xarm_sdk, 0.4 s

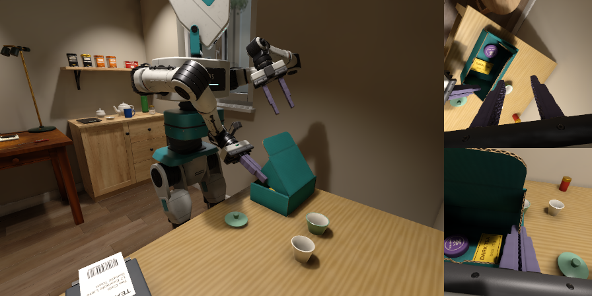R 488 -68 100, 89 -2 -45, -3 -100 -2, 2. L 450 98 317, 54 0 -84, 65 64 42, 48. Base. Camera 835 -636 426, -66 68 -32, 72 70 0
right.set_servo_cartesian([487.5, -68.1, 100.1, -177.6, -63.2, -3.9])
right.set_gripper_position(12)
left.set_servo_cartesian([449.5, 98.3, 317.2, 153.5, 20.3, 124.8])
left.set_gripper_position(318)
base.move(0.0, 0.0, 0.0)

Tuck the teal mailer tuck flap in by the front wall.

right.set_servo_cartesian([487.6, -67.9, 99.4, -177.2, -62.8, -4.1])
right.set_gripper_position(0)
left.set_servo_cartesian([509.7, 74.2, 315.2, 150.0, 11.4, 108.8])
